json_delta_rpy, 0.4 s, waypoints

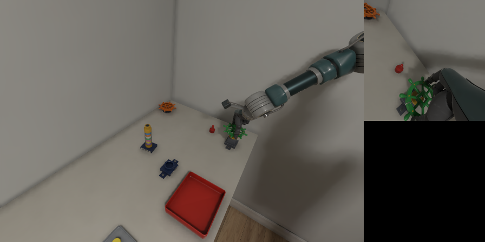R 253 -572 109, 1 0 -100, -9 -100 0, 52, tips 15 4 125, 15 97 126, 6 45 62, -10 43 56, -22 42 51. Base. Camera 490 15 567, 1 -80 -60, -100 -6 7

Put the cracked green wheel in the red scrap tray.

{"arm": {"position": {"x": 70.4, "y": 124.7, "z": -1.3}, "rotation": {"roll": -0.1, "pitch": 0.1, "yaw": 13.9}, "grip": 0.39, "thumb": {"thumb_x": 0.4, "thumb_y": 15.2, "thumb_z": -0.1}, "index": {"index_x": 0.2, "index_y": -13.0, "index_z": 2.1}, "ring": {"ring_x": -0.2, "ring_y": 0.3, "ring_z": -0.1}, "little": {"little_x": 0.4, "little_y": 0.0, "little_z": -0.1}}, "base": {"forward": -0.1, "left": 0.1, "turn_left": 0.0}}
